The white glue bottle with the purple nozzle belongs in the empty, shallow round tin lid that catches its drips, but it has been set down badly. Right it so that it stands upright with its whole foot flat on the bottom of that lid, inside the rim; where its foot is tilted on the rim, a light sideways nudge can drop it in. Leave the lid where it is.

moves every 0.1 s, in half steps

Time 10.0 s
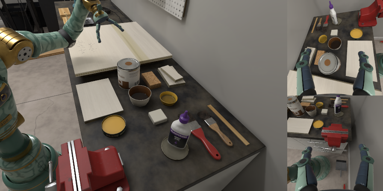C543 R434569286567563539552496415083t500451596i500549597e369587244 L473564413553564444416528453083t500550596i500451597e413586449

R497498500 L497498500t500499500i500501500
L506518480493498499500t500495500i500505500
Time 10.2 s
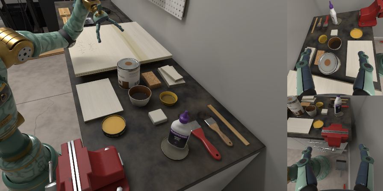C543 R434569286567563539552496415083t500451596i500549597e370587244 L474565412553563444416528453083t500549596i500452597e414586449

L520546449484496496500t500495500i500505500
L527562431479498496500t500495500i500505500
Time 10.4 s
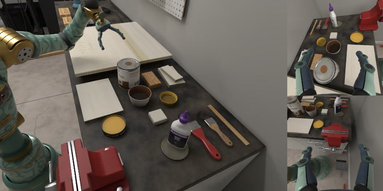C543 R434569286567563539552496415083t500451596i500549597e370587244 L477571405554559440417526450078t500545597i500456597e412589448

L531564426476502496500t500496500i500504500
R497500500 L538560425475508497500i500502500
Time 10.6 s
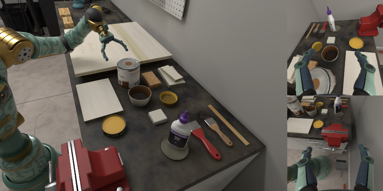C543 R433569286567563539552496415083t500450596i500549597e370587244 L481578397554552434417522449073t500542597i500458597e411593447

L542556424472514500500t500492502i500513502
L544546428475516503500t500499500i500501500
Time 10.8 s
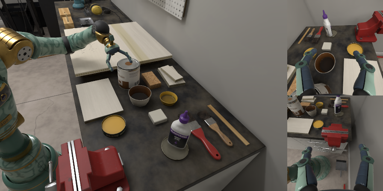C543 R434569286567563539552496415083t500450596i500549597e369587244 L486584388549545426414516452064t500538598i500463598e413594446

L545532435479516504500t500493501i500513501
L544522445486514506500t500503499i500498499
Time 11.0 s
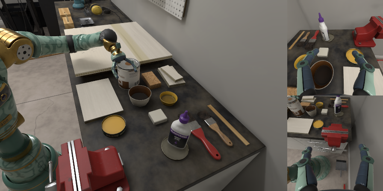C543 R434569286567563539552496415083t500450596i500549597e369587244 L491587381544540420411511456059t500536598i500467598e418591445

L540514455492508506500t500503499i500495499
L538508459496504507500
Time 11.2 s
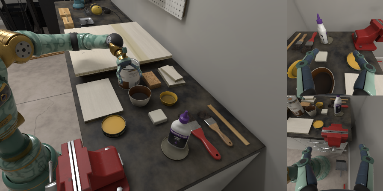C543 R434569286567563539552496415083t500450596i500549597e369587244 L496588376541539418409508458066t500540597i500463598e424587444

L540506457499502510500
L547502450501498513500
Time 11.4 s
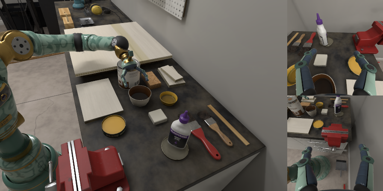C543 R433569286567563538552496415083t500450596i500549597e369587244 L501589372539541418409504458069t500541597i500460597e430586441

L555494442504492513500
L561488436510484513500
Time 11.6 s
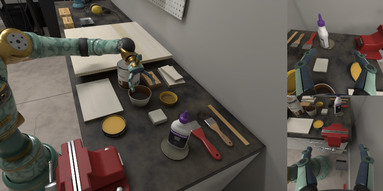C543 R434569286567563538552496415083t500450596i500549597e369587244 L508589365540545420411500455070t500541596i500460597e438589434

L564484436516476516500
L561480442517472514500
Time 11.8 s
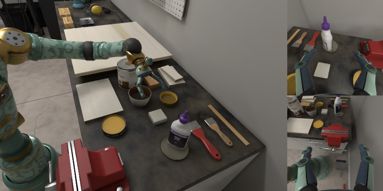C543 R434569286567563538552496415083t500450596i500549597e369587244 L515587358545552428416498446070t500541596i500460597e446589425

L552480448517470511500
L547482453517470511500
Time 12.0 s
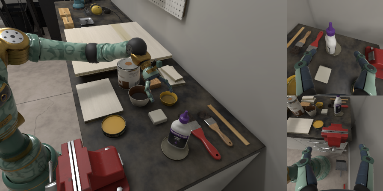C543 R434569286567563539552496415083t500450596i500549597e369587244 L521586352550559437422498437070t500541596i500460597e452586417

L545482457517470511500
L530486470513478507500
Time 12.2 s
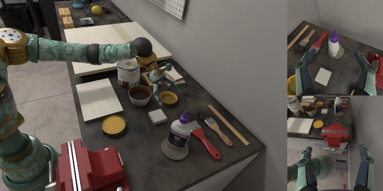C543 R434569286567563539552496415083t500450596i500549597e369587244 L526584348554565446430499429070t500541596i500460597e457583408

L510492487506490500500
hold
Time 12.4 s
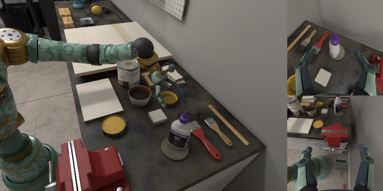C543 R433569286567563539552496415083t500450596i500549597e369587244 L527584347555566448431500427070t500541596i500460597e458582405

hold
hold
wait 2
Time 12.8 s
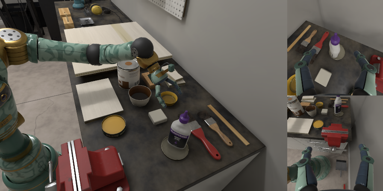C543 R433569286567563539552496415083t500450596i500549597e369587244 L527584347555565448431500427070t500541596i500460597e458582405

L494498503
hold
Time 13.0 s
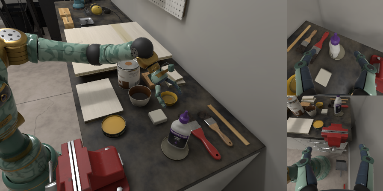C543 R433569286567563539552496415083t500450596i500549597e369587244 L527584347555565448431500427070t500541596i500460597e458582406

L497498503
hold
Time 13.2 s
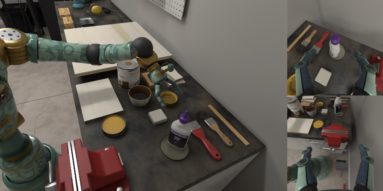C543 R433569286567563539552496415083t500450596i500549597e369587244 L527584347555565448431500427070t500541596i500460597e458582406

hold
L517522483t500492500i500506500
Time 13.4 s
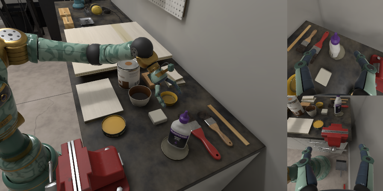C543 R433569286567563539552496415083t500450596i500549597e369587244 L527584347555565448431500427069t500540596i500460597e458582406

L537546466t500487500i500511500
L537546463501500501500i500511500
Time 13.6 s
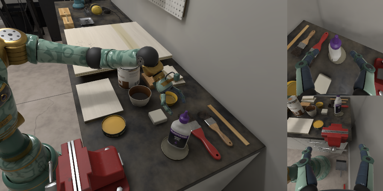C543 R434569286567563539552496415083t500450596i500549597e369587244 L532590343555566448431500427053t500531597i500467597e459583401

L528536472i500511500
L518524482t500497500i500511500
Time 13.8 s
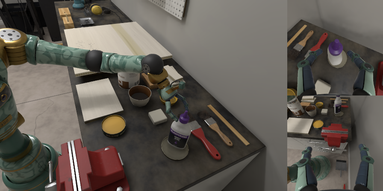C543 R434569286567563539552496415083t500450596i500549597e369587244 L535594340555566448431500427044t500528597i500473597e460583395

L511516489t500497500i500512500
L504508496t500495500i500511500
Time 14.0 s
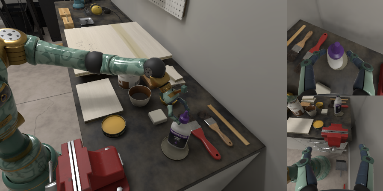C543 R433569286567563539552496415083t500450596i500549597e369587244 L537595338555566448431500427035t500526597i500480597e460583393

Lt500492500i500506500
Lt500497499i500506498
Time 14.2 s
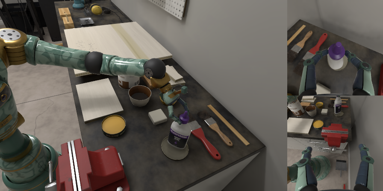C543 R433569286567563539552496415083t500450596i500549597e369587244 L537596338555566448431500427027t500522597i500483597e460583392

Lt500488497i500519493
Lt500480492i500530483
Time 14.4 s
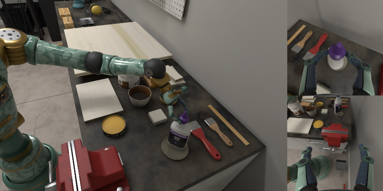C543 R433569286567563539552496415083t500450596i500549597e369587244 L537596338555566448431500427024t500521596i500486596e460583392

Lt500474488i500533477
Li500531479
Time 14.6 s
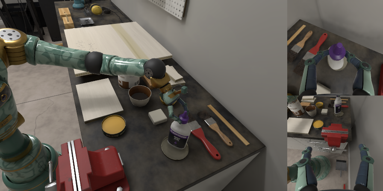C543 R433569286567563539552496415083t500450596i500549597e369587244 L537596338555566448431500427023t500520596i500487596e460583392

Lt500475489
Lt500477490i500531480
Lt500477491i500530481
L496496501i500530482
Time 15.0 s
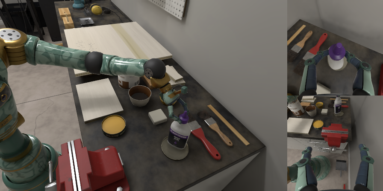C543 R433569286567563539552496415083t500450596i500549597e369587244 L537596338555566448431500427023t500520596i500486596e460583392

Lt500478491
hold
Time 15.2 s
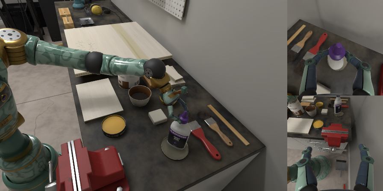C543 R434569286567563539552496415083t500450596i500549597e369587244 L537596338555566449431500427023t500520596i500486596e460583393

L497496503
Lt500479492i500529483
hold
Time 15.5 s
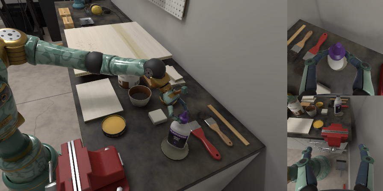C543 R433569286567563539552496415083t500450596i500549597e369587244 L537596338555566448431500427023t500520596i500486596e460583393

L496492501
L496486501i500528484
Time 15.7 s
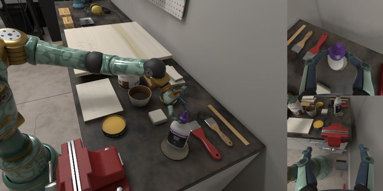C543 R434569286567563539552496415083t500450596i500549597e369587244 L537595338555566448431500427023t500520596i500486596e460583393

L496486499
L494488494
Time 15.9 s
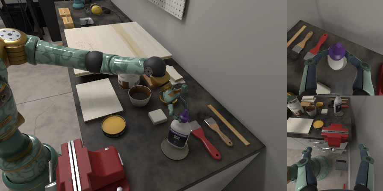C543 R433569286567563539552496415083t500450596i500549597e369587244 L537594338555566449431500427023t500520596i500486596e460582392

L493490490
L493494490
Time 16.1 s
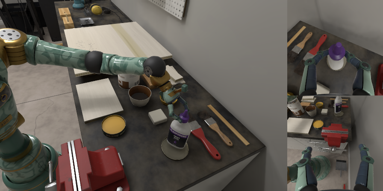C543 R433569286567563539552496415083t500450596i500549597e369587244 L536593337555566449431500427023t500520596i500486596e461582392

L493500490
L491504489
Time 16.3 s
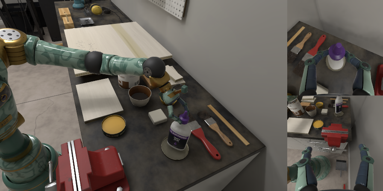C543 R433569286567563539552496415083t500450596i500549597e369587244 L536593336555566449431500427023t500520596i500486596e461582391

L493506493
L494508497
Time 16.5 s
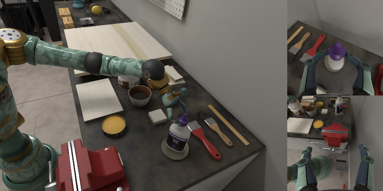C543 R433569286567563539552496415083t500450596i500549597e369587244 L535594335555566449431500427023t500520596i500486596e460583391

L497506500
hold
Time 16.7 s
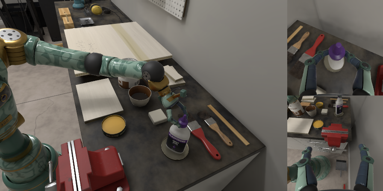C543 R433569286567563539552496415083t500450596i500549597e369587244 L535595334555566448431500427023t500520596i500486596e460583391

hold
hold
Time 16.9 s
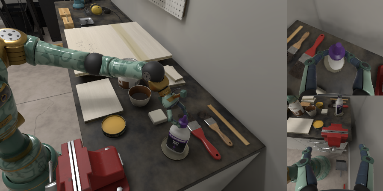C543 R433569286567563539552496415083t500450596i500549597e369587244 L535596334555566448431500427023t500520596i500486596e460583391

L496496504t500489497i500516494
L494496506t500499500i500501500
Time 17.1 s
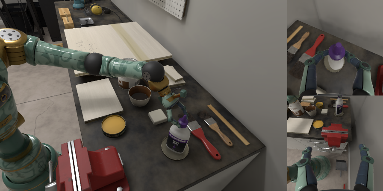C543 R433569286567563539552496415083t500450596i500549597e369587244 L535595335555566448431500427023t500520596i500486597e460583391

Lt500502500i500498500
Lt500504500i500497500
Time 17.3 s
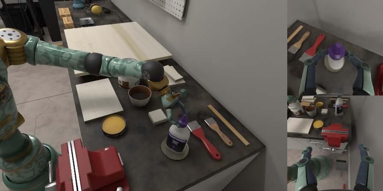C543 R433569286567563539552496415083t500450596i500549597e369587244 L535595335555566448431500427027t500522596i500484597e460583391

L496498501t500510500i500487499
L493496504t500522500i500475499
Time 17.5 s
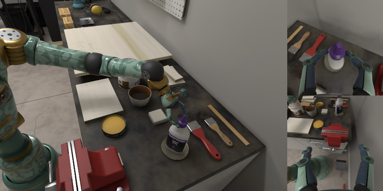C543 R433569286567563539552496415083t500450596i500549597e369587244 L535595335555566448431500427034t500526596i500481597e460583391

L487490510t500517500i500479499
L480478517t500508500i500487500
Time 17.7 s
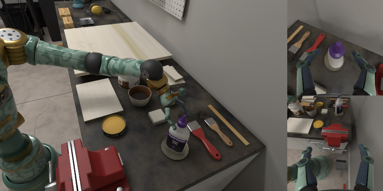C543 R433569286567563539552496415083t500450596i500549597e369587244 L534594335555566448431500427065t500540597i500464597e460584393

L470460530
L459444538
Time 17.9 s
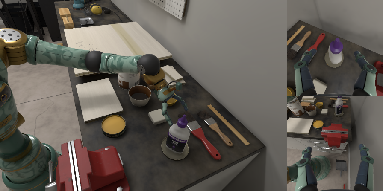C543 R433569286567563539552496415083t500450596i500549597e369587244 L531590338555566449431500427070t500541597i500460597e460583397

L452434545e493480555
L452432545e492478551
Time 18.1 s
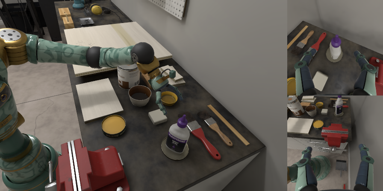C543 R433569286567563539552496415083t500450596i500549597e369587244 L526583343555566448431500427070t500541597i500460597e459581403

L468456530
hold
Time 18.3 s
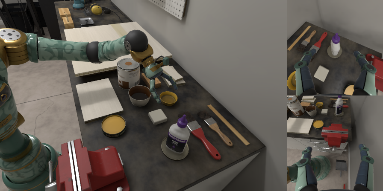C543 R433569286567563539552496415083t500450596i500549597e369587244 L522578347555566448431500427070t500541597i500460597e458580407

hold
hold
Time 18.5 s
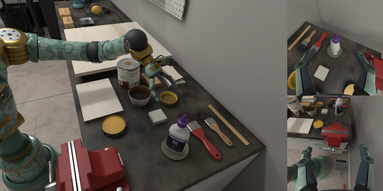C543 R434569286567563539552496415083t500450596i500549597e369587244 L522578347555566448431500427070t500541597i500460597e458580407

hold
hold
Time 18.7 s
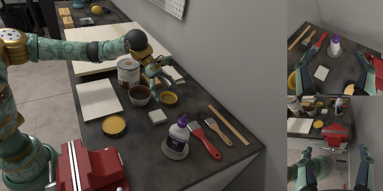C543 R434569286567563539552496415083t500450596i500549597e369587244 L522578347555566448431500427070t500541597i500460597e458580407

hold
hold
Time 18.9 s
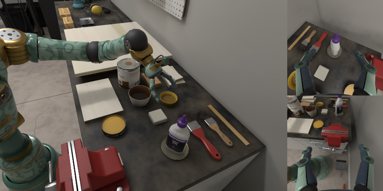C543 R433569286567563539552496415083t500450596i500549597e369587244 L522578347555566448431500427070t500541597i500460597e458580407

hold
hold
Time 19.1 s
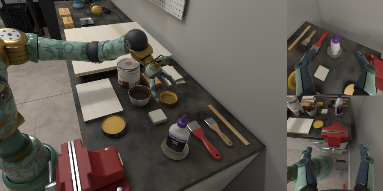C543 R433569286567563539552496415083t500450596i500549597e369587244 L522578347555566448431500427070t500541597i500460597e458580407

hold
hold
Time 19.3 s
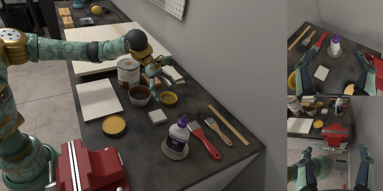C543 R433569286567563539552496415083t500450596i500549597e369587244 L522578347555566448431500427070t500541597i500460597e458580407

done
